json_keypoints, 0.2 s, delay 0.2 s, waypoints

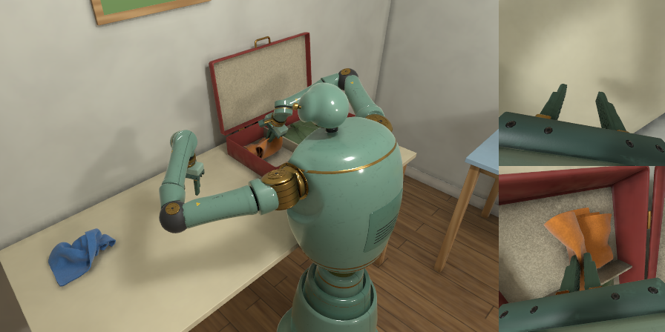R 577 -178 125, 43 -1 -90, 90 -1 43, 9. L 454 343 180, 4 1 -100, 88 48 4, 50. Base. Camera -528 866 1037, 63 -52 -57, -66 -75 -4
{"right": {"points": [524.9, -176.5, 233.1, 564.0, -177.4, 118.8, 589.7, -177.6, 131.1]}, "left": {"points": [448.5, 342.0, 300.2, 484.1, 359.7, 181.7, 423.2, 326.1, 178.9]}, "base": [0.0, 0.0, 0.000]}

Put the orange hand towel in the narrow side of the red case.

{"right": {"points": [507.0, -173.8, 216.2, 539.9, -175.5, 100.1, 564.0, -175.6, 109.8]}, "left": {"points": [448.6, 341.2, 300.4, 484.2, 359.0, 182.0, 423.3, 325.4, 179.1]}, "base": [0.2, -0.3, 0.000]}
